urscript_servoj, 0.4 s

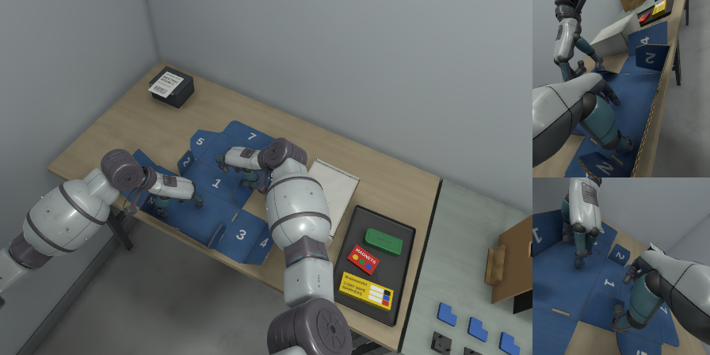R joints 70 15 -63 54 94 -59 -63, 809 55 57, 2 13 -99, 12 98 13, 34, tips 24 20 139, 23 96 140, 9 54 93. L joints 28 22 -16 100 43 -74 -26, 651 153 22, 1 0 -100, -69 73 -1, 55, tips 22 -5 153, 21 -108 154, 8 -54 91. Torso joints 543. Base. Camera 284 -232 987, 52 18 -84, 45 -89 8
servoj([1.2284, 0.2595, -1.0931, 0.9402, 1.6336, -1.0360, -1.0941]) # right
rq_move(181) # right
set_thumb([0.024, 0.020, 0.139]) # right
set_index([0.023, 0.096, 0.140]) # right
set_middle([0.009, 0.054, 0.093]) # right
servoj([0.4929, 0.3904, -0.2868, 1.7470, 0.7530, -1.2965, -0.4587]) # left
rq_move(136) # left
set_thumb([0.022, -0.005, 0.153]) # left
set_index([0.021, -0.108, 0.154]) # left
set_middle([0.008, -0.054, 0.091]) # left
set_torso([0.543])
set_base([0.000, 0.000, 0.0000])

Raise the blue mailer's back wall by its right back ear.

servoj([1.2656, 0.2828, -1.1320, 0.8817, 1.6093, -1.1225, -1.1480]) # right
rq_move(183) # right
set_index([0.024, 0.096, 0.140]) # right
set_middle([0.008, 0.054, 0.093]) # right
servoj([0.4777, 0.3878, -0.2823, 1.7275, 0.7592, -1.2576, -0.4857]) # left
rq_move(143) # left
set_thumb([0.022, -0.009, 0.154]) # left
set_index([0.021, -0.107, 0.155]) # left
set_torso([0.542])
set_base([0.000, 0.000, 0.0002])
